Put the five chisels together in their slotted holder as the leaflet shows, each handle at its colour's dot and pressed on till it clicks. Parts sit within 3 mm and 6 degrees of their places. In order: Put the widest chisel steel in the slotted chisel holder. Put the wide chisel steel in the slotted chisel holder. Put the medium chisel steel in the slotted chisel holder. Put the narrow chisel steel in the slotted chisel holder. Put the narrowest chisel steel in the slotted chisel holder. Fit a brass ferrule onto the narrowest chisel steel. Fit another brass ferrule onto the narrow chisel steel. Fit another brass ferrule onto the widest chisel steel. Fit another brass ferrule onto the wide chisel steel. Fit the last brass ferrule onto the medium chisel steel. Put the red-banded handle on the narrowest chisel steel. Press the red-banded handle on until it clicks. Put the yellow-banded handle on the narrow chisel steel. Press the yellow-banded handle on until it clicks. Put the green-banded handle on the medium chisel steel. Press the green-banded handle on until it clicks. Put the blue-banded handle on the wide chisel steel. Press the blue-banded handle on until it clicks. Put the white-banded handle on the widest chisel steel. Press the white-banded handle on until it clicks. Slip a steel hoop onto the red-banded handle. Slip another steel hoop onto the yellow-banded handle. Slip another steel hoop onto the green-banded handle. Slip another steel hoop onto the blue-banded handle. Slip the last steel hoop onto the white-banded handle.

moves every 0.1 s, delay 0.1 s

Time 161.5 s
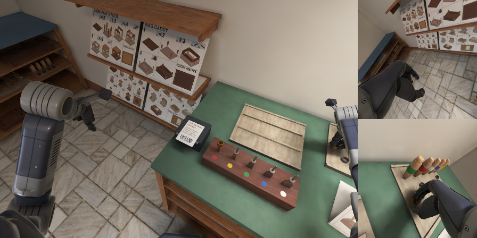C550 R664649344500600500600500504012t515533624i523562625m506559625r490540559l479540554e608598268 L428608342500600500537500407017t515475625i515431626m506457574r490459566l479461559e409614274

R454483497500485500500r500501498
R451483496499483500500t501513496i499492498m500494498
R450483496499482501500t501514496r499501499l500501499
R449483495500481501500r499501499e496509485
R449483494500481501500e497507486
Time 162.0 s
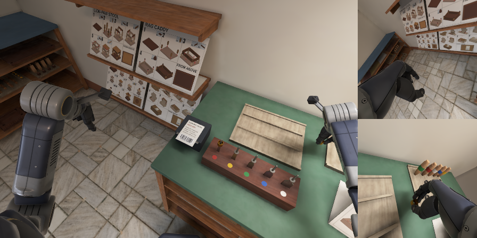C549 R641639343501600500595500531012t515533624i524561625m506558625r490542557l479541551e607606258 L428608342500600500537500407017t515475625i515431626m506457574r490459566l479461559e409614274

R449484493499482501500e496507490
R449485493499482501500e496506493
R449485493499481501500e497505495
R450485492500481500500e497504497
R450485491500482500500e498502499
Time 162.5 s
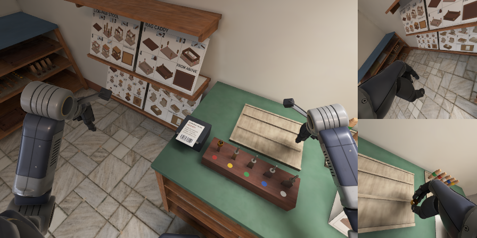C549 R613631340500600500579500561012t515533624i524561625m506559625r490542556l478541551e605609252 L428608342500600500537500407017t515475625i515431626m506457574r490459566l479461559e410614274

R450484490499482501500e498501502
R449485490499482501500e498500505
R450486489500482501500e499500507
R450486488500482501500e499499509
R450486488500482500500e499498513
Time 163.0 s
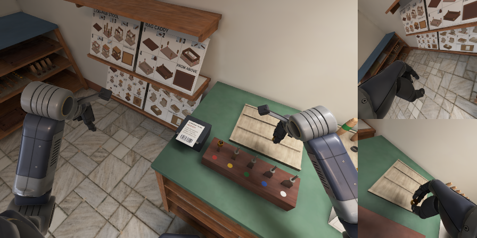C549 R586622335500600500554500584012t515533624i524561625m506559625r490542556l478541551e603610253 L428608342500600500537500407017t515475625i515431626m506457574r490459566l479461559e410614274

R450487487500482500500e498497516
R451489486500482501500e497497517
R455491486500483501500
R465495488500487500500
R476499491500491500500
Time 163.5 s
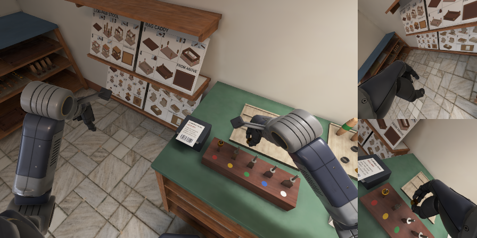C549 R559616329500600500523500597012t515533624i524561625m506559625r490542556l478541551e602609261 L428608342500600500537500407017t515475625i515431626m506457574r490459566l479461559e410614274

R487501495500495501500
hold
hold
hold
hold
hold
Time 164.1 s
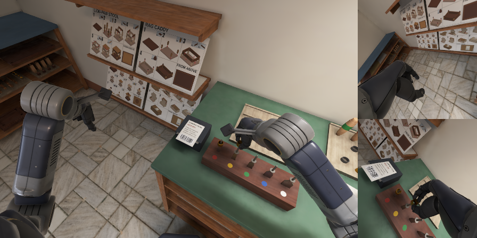C549 R552616327500600500514500599012t515533624i524561625m506559625r490542556l478541551e601610263 L428608342500600500537500407017t515475625i515431626m506457574r490459566l479461559e410614274

R501500499
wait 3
R500500499
R501502499501500500500
R502503499
R501504499501500501500
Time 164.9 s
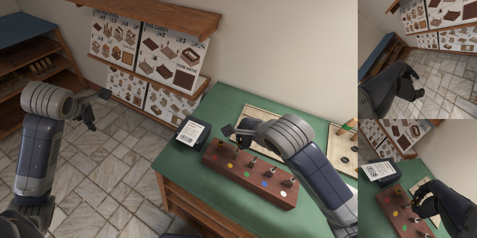C549 R553617327500600501514499599012t515533624i524561625m506559625r490542556l478541551e601610261 L428608342500600500537500407017t515475625i515431626m506457574r490459566l479461559e410614274

R501505499t502514496i498492497r500501499
R500505499
R500505499
R500505499
R500505499
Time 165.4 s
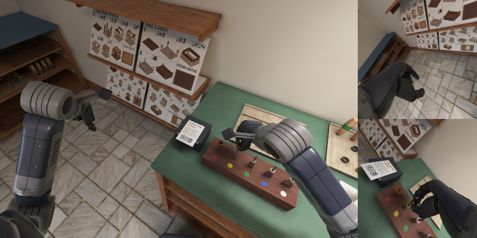C549 R553619327499600502514499599012t516533624i523561625m506559625r490543556l478541551e600612258 L428608342500600500537500407017t515475625i515431626m506457574r490459566l479461559e410614274

R500505499
R500504499
hold
hold
hold
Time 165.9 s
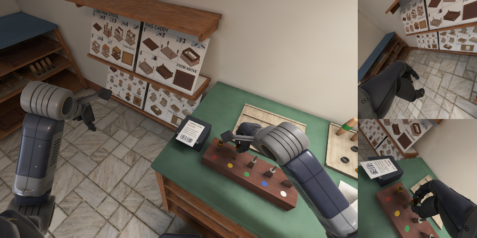C549 R553622327499600502514499599012t516533624i523562625m506559625r490543556l478541551e599613256 L428608342500600500537500407017t515475625i515431626m506457574r490459566l479461559e410614274

R500506498e502500496
R500512498t501510497i499494498m500496498e500502490
R500514498t500504499i500498499m500498499
R499512498t500499500i500501500m500501500
R500507498t500498500i500502500m500502500
